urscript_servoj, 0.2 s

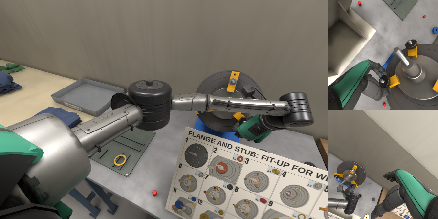R joints 126 35 -72 81 -95 105 -135, 473 -151 594, 0 0 -100, 100 0 0, 96, tips 15 -12 123, 21 106 124, 4 106 125, -13 107 122, -28 104 102. L joints 80 -3 -87 69 50 -94 -124, 558 -69 179, 87 1 -50, 46 -38 80, 31, tips 17 -23 124, 24 -69 125, 6 -70 125, -10 -40 61, -21 -39 55. Torso joints 366. Base. Head 26 39. Camera 89 37 567, 68 33 -65, 43 -90 -1
servoj([2.1919, 0.6186, -1.2628, 1.4146, -1.6570, 1.8403, -2.3633]) # right
rq_move(0) # right
set_thumb([0.015, -0.012, 0.123]) # right
set_index([0.021, 0.106, 0.124]) # right
set_middle([0.004, 0.106, 0.125]) # right
set_ring([-0.013, 0.107, 0.122]) # right
set_little([-0.028, 0.104, 0.102]) # right
servoj([1.3972, -0.0478, -1.5231, 1.2007, 0.8760, -1.6419, -2.1649]) # left
rq_move(172) # left
set_thumb([0.017, -0.023, 0.124]) # left
set_index([0.024, -0.069, 0.125]) # left
set_middle([0.006, -0.070, 0.125]) # left
set_ring([-0.010, -0.040, 0.061]) # left
set_little([-0.021, -0.039, 0.055]) # left
set_torso([0.366])
set_base([0.000, 0.000, 0.0000])
set_head([0.4465, 0.6841])

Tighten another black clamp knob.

servoj([2.1911, 0.6191, -1.2627, 1.4146, -1.6569, 1.8392, -2.3634]) # right
servoj([1.4496, -0.1876, -1.7067, 1.0728, 0.8201, -1.7620, -2.4916]) # left
rq_move(210) # left
set_thumb([0.016, -0.049, 0.116]) # left
set_index([0.023, -0.058, 0.122]) # left
set_middle([0.006, -0.057, 0.120]) # left
set_ring([-0.010, -0.041, 0.059]) # left
set_little([-0.021, -0.039, 0.054]) # left
set_base([0.000, 0.000, -0.0003])
